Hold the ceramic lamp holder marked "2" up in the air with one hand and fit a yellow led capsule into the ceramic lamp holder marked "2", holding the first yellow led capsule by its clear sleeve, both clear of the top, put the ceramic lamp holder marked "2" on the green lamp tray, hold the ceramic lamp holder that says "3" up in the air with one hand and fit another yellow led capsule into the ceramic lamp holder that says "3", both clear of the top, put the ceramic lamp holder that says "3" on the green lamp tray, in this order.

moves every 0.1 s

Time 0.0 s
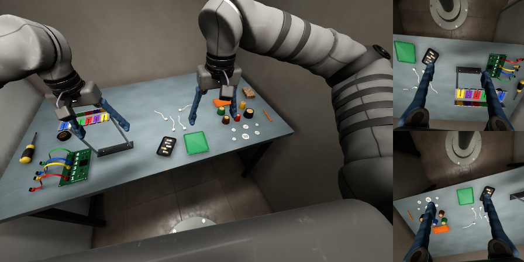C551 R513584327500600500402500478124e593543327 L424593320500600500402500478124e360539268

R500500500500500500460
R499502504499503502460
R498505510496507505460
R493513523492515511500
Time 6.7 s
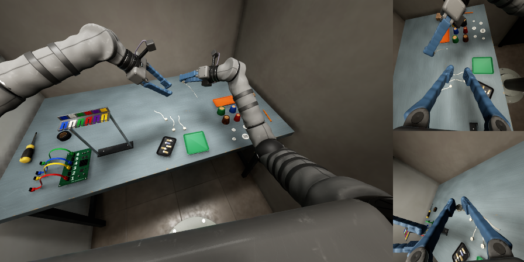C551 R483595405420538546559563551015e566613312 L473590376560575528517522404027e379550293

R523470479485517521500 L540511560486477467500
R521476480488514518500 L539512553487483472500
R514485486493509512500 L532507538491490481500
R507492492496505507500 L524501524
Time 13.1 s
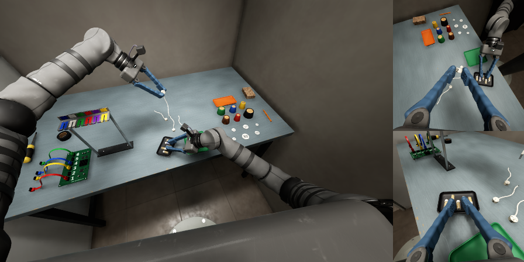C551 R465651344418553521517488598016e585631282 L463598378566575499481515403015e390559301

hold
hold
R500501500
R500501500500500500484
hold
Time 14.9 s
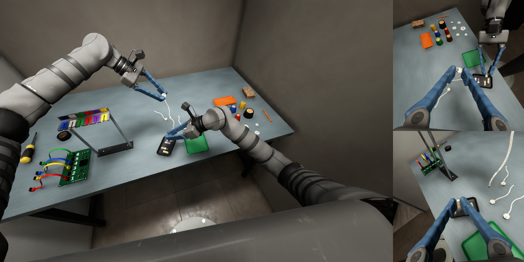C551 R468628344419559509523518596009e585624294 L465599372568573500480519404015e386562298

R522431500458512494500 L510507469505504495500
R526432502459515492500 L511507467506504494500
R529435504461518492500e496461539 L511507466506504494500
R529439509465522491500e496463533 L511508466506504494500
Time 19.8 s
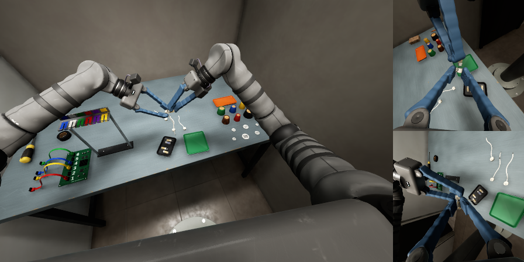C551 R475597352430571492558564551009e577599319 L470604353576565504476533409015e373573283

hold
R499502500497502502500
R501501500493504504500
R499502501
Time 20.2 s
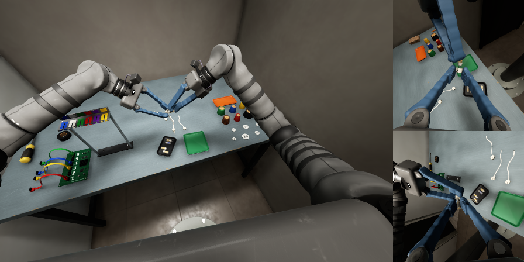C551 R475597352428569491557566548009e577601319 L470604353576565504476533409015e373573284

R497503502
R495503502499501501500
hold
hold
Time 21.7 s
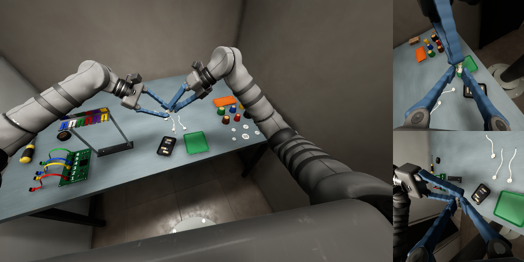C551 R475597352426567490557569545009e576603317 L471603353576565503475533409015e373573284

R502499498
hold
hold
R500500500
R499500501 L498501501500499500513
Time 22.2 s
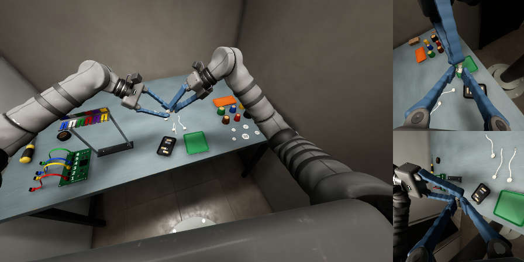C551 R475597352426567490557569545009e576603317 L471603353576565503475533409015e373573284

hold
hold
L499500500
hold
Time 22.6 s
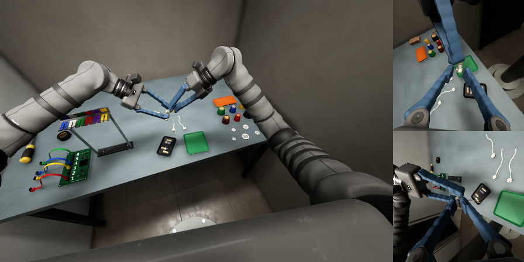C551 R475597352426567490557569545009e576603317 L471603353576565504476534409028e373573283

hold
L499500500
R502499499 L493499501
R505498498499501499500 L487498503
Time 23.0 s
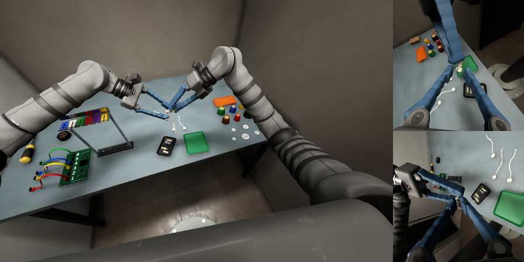C551 R475597352426567490557569545009e576603317 L470603353576565504476533409028e372573283

R513500500495504495500 L483493507
R520504502488507491500 L485489510
R522516506480512484500 L495484511
R519528508474515479500 L506481511
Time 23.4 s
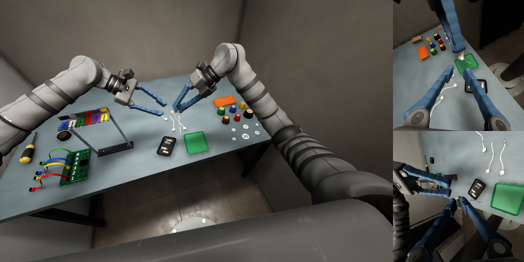C551 R481599353432572487566568532009e579599319 L466600356576565504476534409028e372571283

R515537508471517474500 L514480511
R513542507471518472500 L518480511
R513545505473518470500e478480514 L520481510
R513548504474518468500e475481513 L521482509
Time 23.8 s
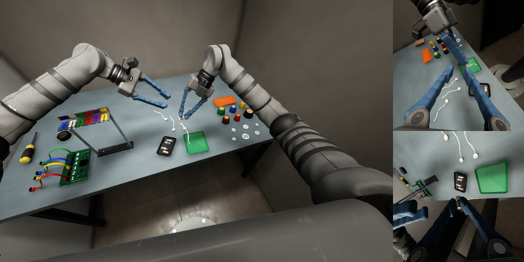C551 R485612355452583471587548495009e574592324 L471593360576565504476533409028e376567289

R513553502476517467500e473478514 L521483508
R513556501478515468500 L520483508
R511554500484511475500 L515487506
R508548500490507484500 L509492504501500500500
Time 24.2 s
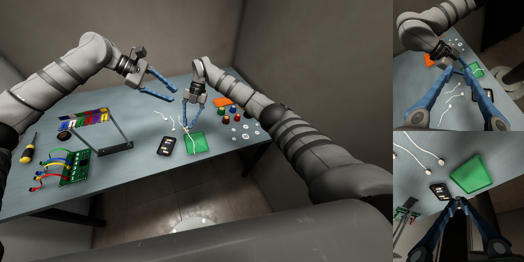C551 R489629355475586455595513471009e564586328 L477588362576565503476533409028e381564294

R504538500 L504497502
R501528500
R500516500
hold
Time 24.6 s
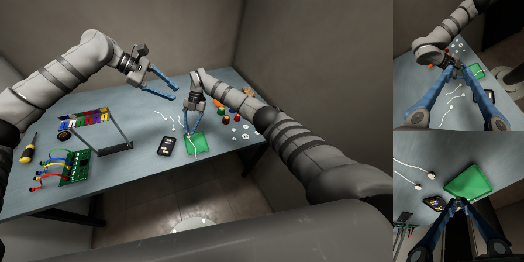C551 R491642355481585451594501467009e561588327 L479587363576565504476534409028e381564294

hold
hold
R500505500
R500511500
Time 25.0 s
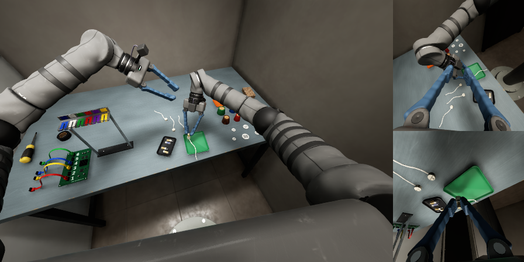C551 R491643355481585451594502467009e561588327 L479587363576565504476534409028e381564294

R500514500
R500514501
R500511500501501499500
R500509500
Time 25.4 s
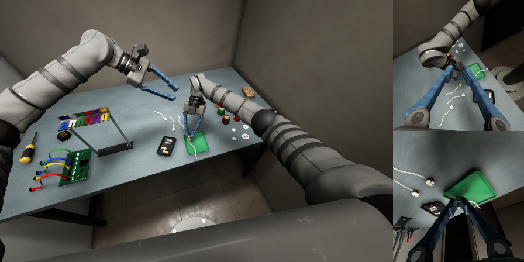C551 R491648355482585451594501467009e560590326 L479587363576565504476534409028e381564294

R500506500
R500504501500500500517
hold
hold
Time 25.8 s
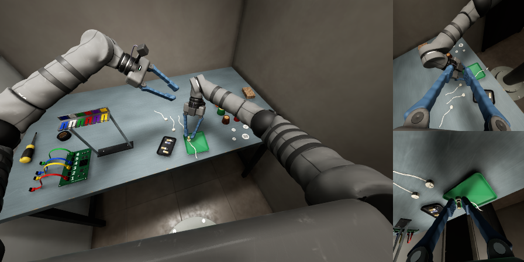C551 R491649356482586452594501466016e559591326 L479587363576565504476534409028e381564294

R500501500
hold
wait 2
R501492502
R501482505501499501504
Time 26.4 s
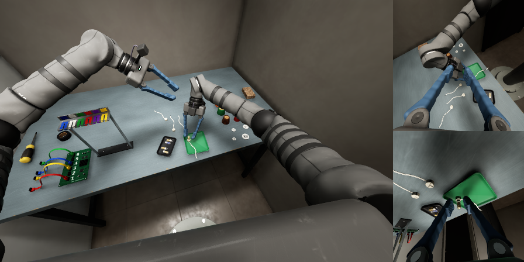C551 R491649356482586452594501466026e559591326 L479587363576565504476534409028e381564294

R499468513504495505500
R495460520507490511500
R488464528513483518500
R482474533519477524500e500493503
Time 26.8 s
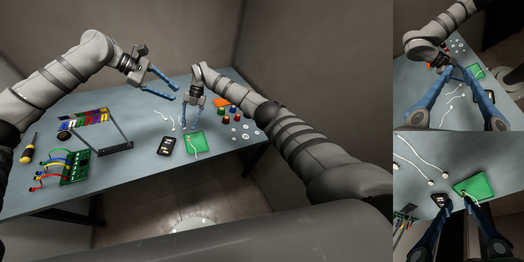C551 R488636363475587458596518480030e561584329 L479587363576565504476534409028e381564294

R477486535523473527500
R474493535526472528500
R473498533528472527500
R472500531530473527500
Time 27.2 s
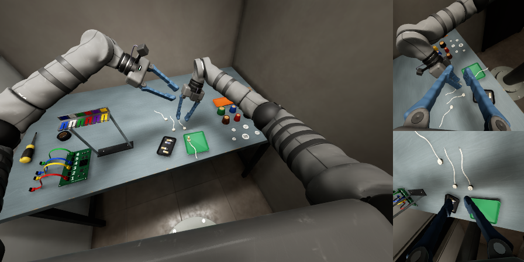C551 R480633375459587473585547523030e560585329 L479587363576565504476534409028e381564294

R471502529532474525500
R470504527533475524500
R469505525535475522500
R468507524537476521500
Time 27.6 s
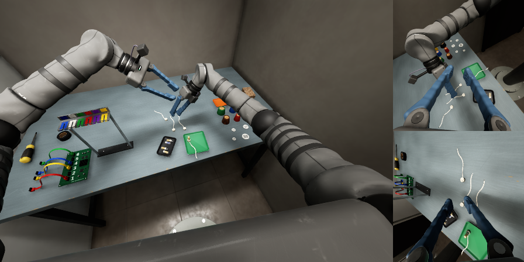C551 R469634384441580491557550565030e560591326 L479587363576565504476534409028e381564294

R467509522539478520500e497532483
R466512519540480518500e494536480
R465516515540482516500
R467520512539485514500
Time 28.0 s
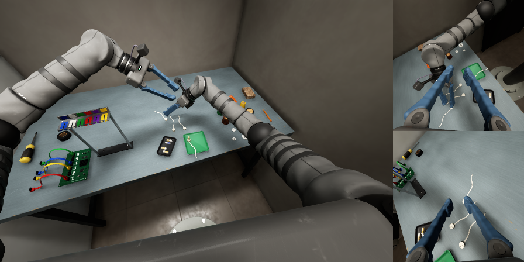C551 R458639391426566508529521593030e558601321 L479587363576565504476534409028e381564294

R474522508530490511500
R483522504520494507500
R492515502511498504500
R496508500
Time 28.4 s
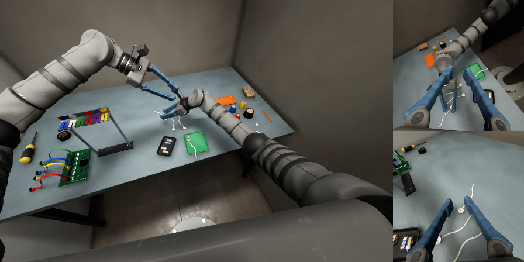C551 R452645392420557517521500598030e555609315 L479587363576565504476534409028e381564294

hold
hold
hold
R500507501
R500514502
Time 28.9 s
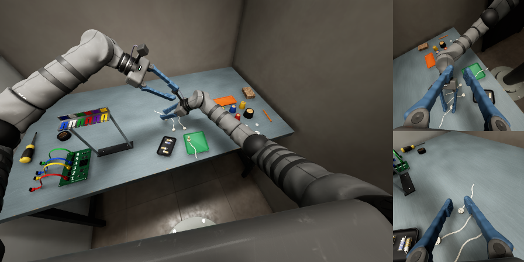C551 R452646392419557518521500598030e555610314 L479587363576565504476534409028e381564294

R500519502
R500518501
R500514500
R500510500
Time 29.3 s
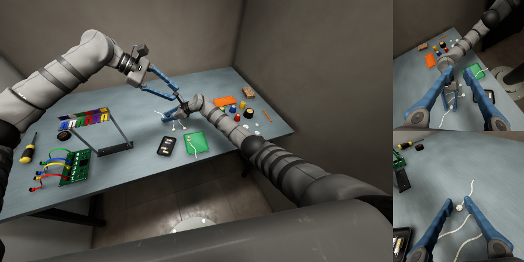C551 R452651393419557517521500598030e553610313 L479587363576565504476534409028e381564294

R500506500
hold
hold
R500502500500500499490
R500502500500500500490
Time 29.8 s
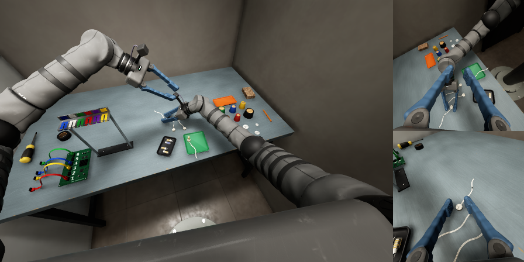C551 R452653393419557517521500598030e553611313 L479587363576565504476534409028e381564294

R500502500500500500490
hold
hold
R500502501500500499478
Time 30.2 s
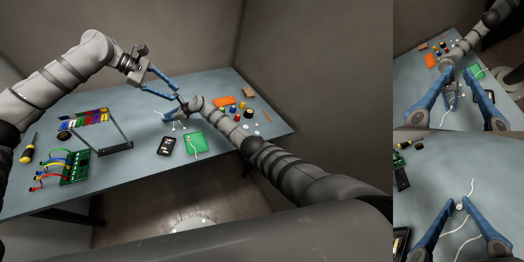C551 R452653393419557517521500598021e552611313 L479587363576565504476534409028e381564294

hold
hold
hold
hold
R500493500
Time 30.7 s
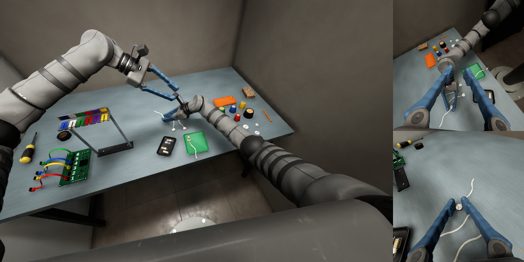C551 R452653393420557517521500598015e552610314 L479587363576565504476534409028e381564294

R501481501 L499499500
R503460502499502499500 L493497501501497500500
R507444504498504497500e515485512 L485495503503493499500
R516435509495510495500 L473493508505486498500
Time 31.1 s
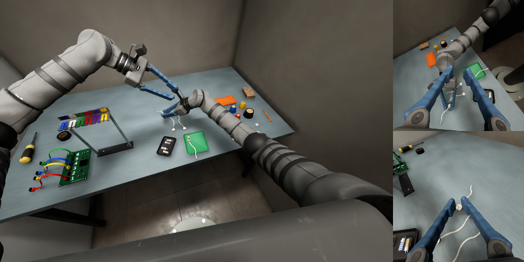C551 R453642393421558519523500597015e556608316 L477586363576565507479535409028e379564293

R526433514491517495500 L465492513505481496500
R538436519487526499500 L465495522502476495500
R545440520483532504500 L473500530499474494500
R550448520479536510500e527496500 L488508537494475493500
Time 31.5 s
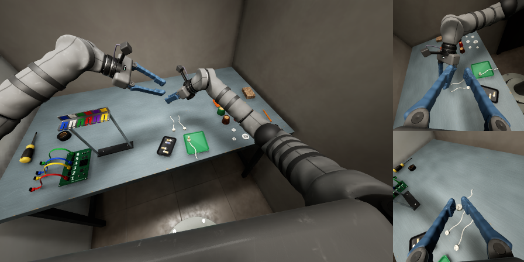C551 R462622398428563529544509590015e565601320 L467584368575561526501539408028e371564284

R552454519477537516500e524504494 L502516541489477493500
R551462517476536521500e520513488 L518523545485480494500
R550468515477535525500 L530527546482483495500
R546474513478532527500 L541531546481486496500
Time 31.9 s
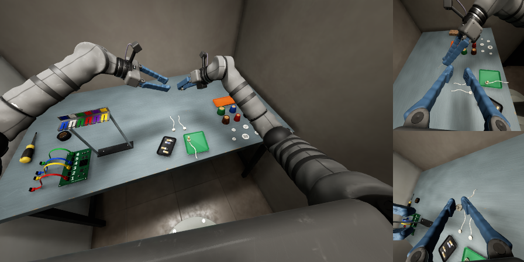C551 R482605405431558544572546552015e573604317 L470591384571560537530522407028e378565291

R543479511479529528500e518518482 L548533545480488497500
R536484508481524526500e515516484 L553531542481491498500
R528488506485519522500 L552527536484493499500
R517493503490512515500 L542516526490496499500
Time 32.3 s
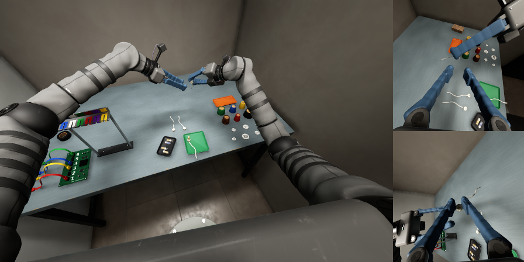C551 R495599408430548553564576516015e578610311 L486602399569566530541499409028e401565306

L529506517495498500500
L516500509
hold
hold
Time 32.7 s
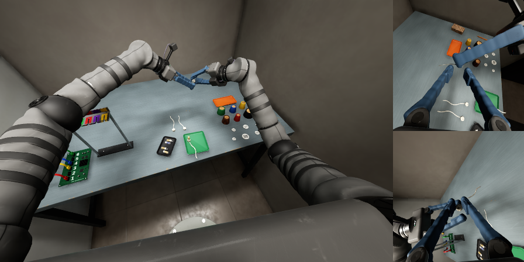C551 R497598408430545555559580509015e578611310 L494603403569567528542495409028e412564310

R500500500
hold
hold
L503498502
L505496503
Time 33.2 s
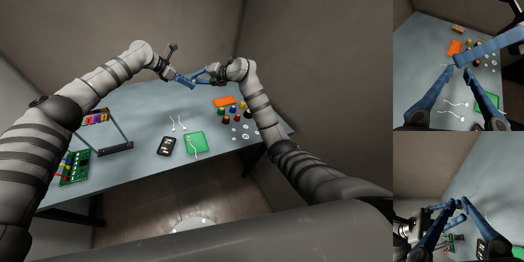C551 R497598408430545555559580510015e578611310 L494603404569567528542495410028e412564311

L507494504
L506495503
L504497502
hold
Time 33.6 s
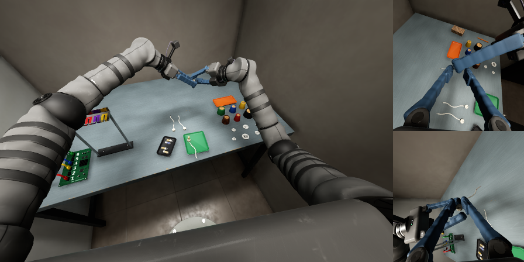C551 R497598408430545555559580510015e578611310 L496601405569567528542495409028e415563311

hold
L500500500500499500472
hold
L500500500
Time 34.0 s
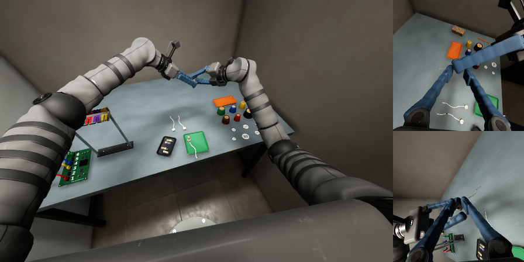C551 R497598408430545555559580510015e578611310 L496601405569567529543495410028e414563311

hold
hold
hold
hold
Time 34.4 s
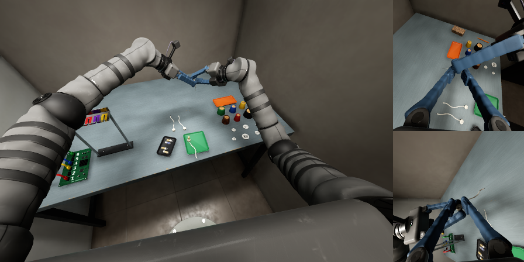C551 R497598408430545555559580509015e578611310 L497601405568567529543495410015e414563311

hold
hold
hold
R501500500500500500512
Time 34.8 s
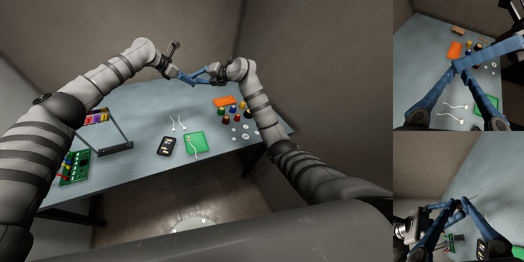C551 R497598408430545555559580509015e578611310 L497601405568567529543495410015e414563311

hold
hold
hold
hold
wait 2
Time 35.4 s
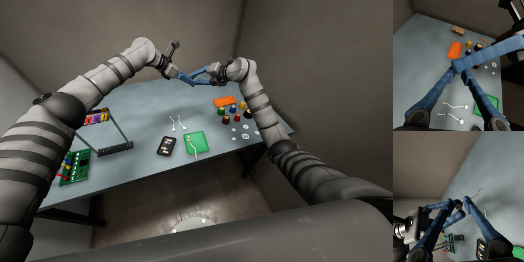C551 R497598408430545555559580509027e578611310 L496601405568567529543495410015e414563311

R503497499
R510493499
R516488492501496497500 L496499498502502500500
R518485480503489491500 L488496496506504500500
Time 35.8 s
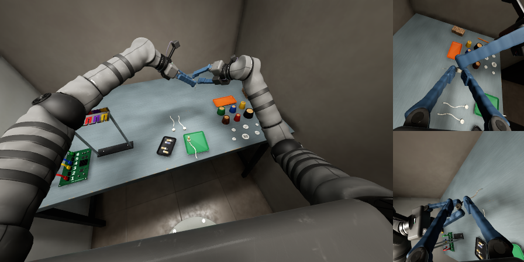C551 R501595407429546554560579511027e580610310 L496601405569567529542496409015e414563311

R509491463506480484500 L477493493510506501500
R495502447510472479488 L466490490514508501500
R481517437512467478500 L461489488516509502500
R473525433514467480500e516494497 L459488488517509503500
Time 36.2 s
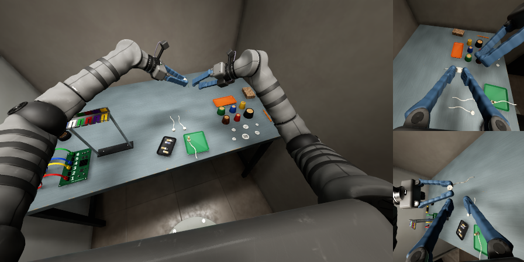C551 R499596389427558538569560540027e591603311 L484598401570563534534513407015e402566307

R468532435514469484500 L460489488516509504500
R466537437514472488500 L462490489515508505500
R464540440514474492500 L463490489514507506500
R463541443515477495500 L465491489513506507500
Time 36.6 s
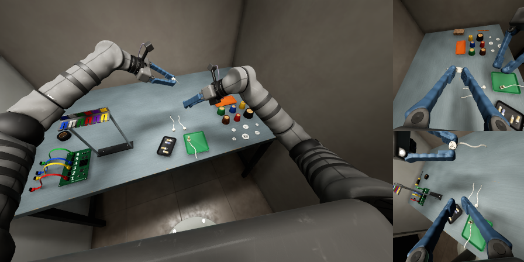C551 R487609368426563524558541570015e594606308 L471594397570560539524532408015e390568299

R463543446515480497500 L467491490512505507500
R463545448515482499500 L468491491511505507500
R464547450514485501500e491533470 L469492491510504507500
R464549452514487502500 L470492491509504508500
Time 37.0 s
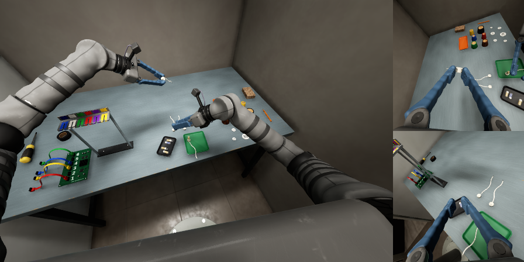C551 R474625350423560520542526587015e592615300 L460591394567561544516546412015e381568293

R465550456514490503500 L473493492508503508500
R467551461513493504500 L476494493507503508500
R474546469511496504500 L481496495505502506500
R483537479507498503500 L487497497503501504500
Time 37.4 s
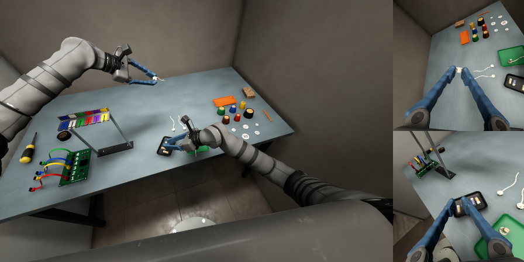C551 R464641338419554522534514593015e588627287 L452589392563562547509553416015e376566289

R491523489504499502500 L493498498502501503500
R496512496
R499504499
hold
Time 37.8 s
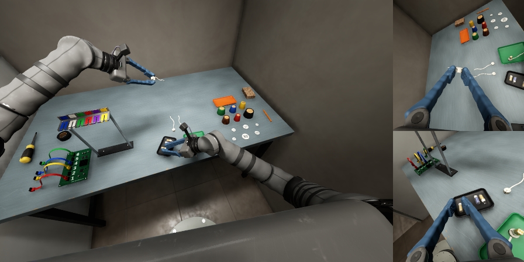C551 R462646336418552522533512594015e587630282 L451589392562563547507555417015e375566288

hold
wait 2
R500504501500499500500
R499508502
R499511502
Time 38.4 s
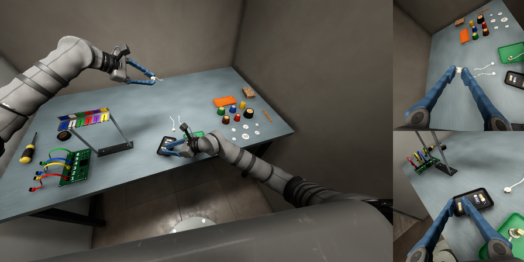C551 R462646336418552522533512594015e588629283 L451589392562563547507555417015e375566288

R499511502500499500500
R500509501
R500508500
R500506500
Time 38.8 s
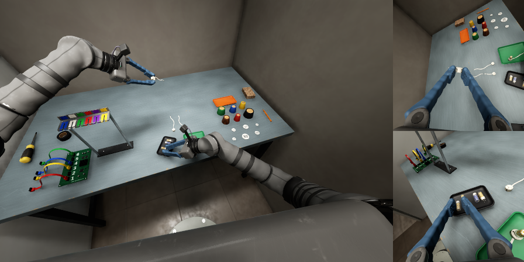C551 R462650337417552521532512594015e587630282 L451589392562563547507555417015e375566288

R500505500
hold
hold
hold
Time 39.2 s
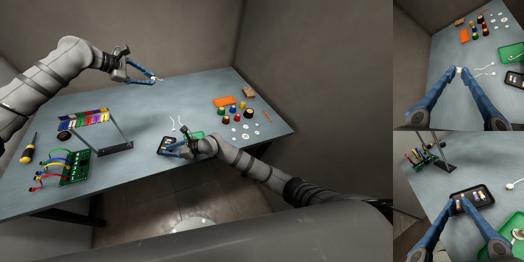C551 R462651337417552521532512594015e587630282 L451589392562563547507555417015e375566288

R500501500500500500492
R500501500500500500492
R500501500500500499492
hold
R500501500500500500493
